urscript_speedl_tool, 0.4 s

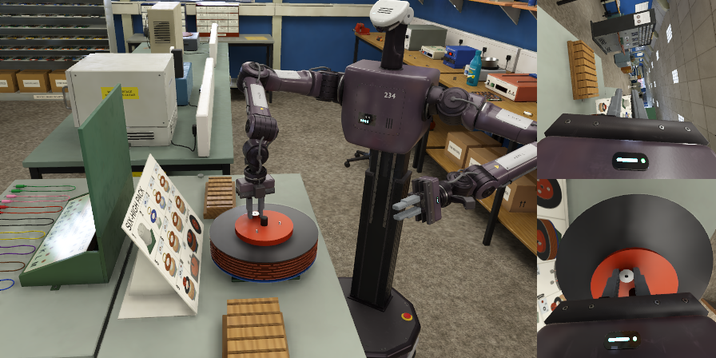R -29 710 1216, 0 100 0, 93 0 36, 24. L 327 538 942, -85 7 -52, -19 -96 19, 16. Base. Camera 1680, 1 44 90, 100 -2 0

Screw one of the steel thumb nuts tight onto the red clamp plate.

speedl(in_tool([0.001, 0.000, 0.000, -0.01, 0.00, 1.95]), a=5) # right
rq_move(255) # right
speedl(in_tool([0.000, 0.000, 0.000, 0.00, 0.00, 0.00]), a=5) # left
rq_move(219) # left
set_base([0.000, 0.000, 0.000])
